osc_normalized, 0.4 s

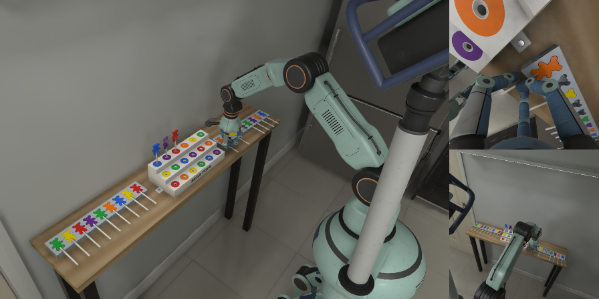R 572 -85 21, -1 0 -100, 37 -93 0, 12, tips 0 -17 146, -6 -4 134, -15 9 146. Base. Camera -58 828 908, 44 -63 -64, -77 -63 9

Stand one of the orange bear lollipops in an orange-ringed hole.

[-0.002, -0.001, -0.015, 0.000, 0.000, 0.000, 0.89, 0.000, 0.037, -0.010, 0.000, 0.000, 0.000, 0.031, -0.018, -0.009, 0.000, 0.000, 0.000]
